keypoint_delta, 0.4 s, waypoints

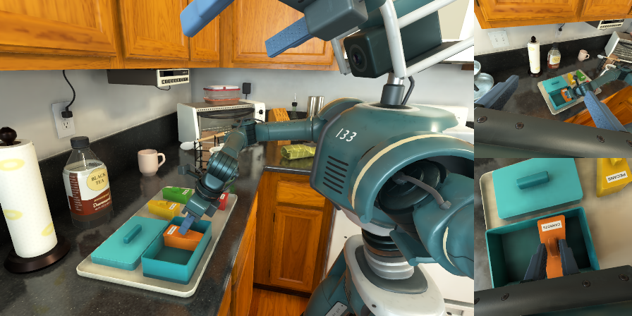R -126 409 604, -47 88 11, 23 0 97, 22. L 4 -30 300, -67 41 61, 71 11 70, 110. Base. Camera 1398, 1 33 94, 100 -2 0

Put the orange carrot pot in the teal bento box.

R497504501504501512498501487 L500500500
